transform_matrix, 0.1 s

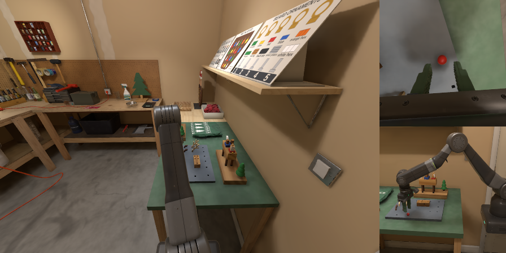R 691 90 71, 0 0 -100, 25 97 0, 37. Base. Camera -76 -1 693, 88 -2 -47, -2 -100 0
matrix: -0.968 0.250 -0.001 0.691 0.250 0.968 -0.002 0.090 0.001 -0.003 -1.000 0.071; gripper: 0.037
base: 0.000 0.000 0.000

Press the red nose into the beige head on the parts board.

matrix: -0.968 0.250 -0.001 0.691 0.250 0.968 -0.002 0.088 0.001 -0.002 -1.000 0.071
